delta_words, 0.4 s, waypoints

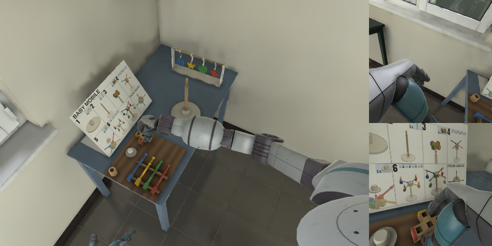R -198 1205 711, -31 94 -14, -40 0 92, 45, tips 21 25 153, 32 89 155, 10 92 154. L -245 1029 176, 5 72 69, 97 -19 12, 119, tips 21 14 152, 30 -130 154, 6 -130 154. Base. Camera 1251, 1 84 55, 100 -2 0

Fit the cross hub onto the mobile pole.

R right 27 up 87 away 20 cw 7 close 15t502518496i501491498m498491497 L right 0t500500500
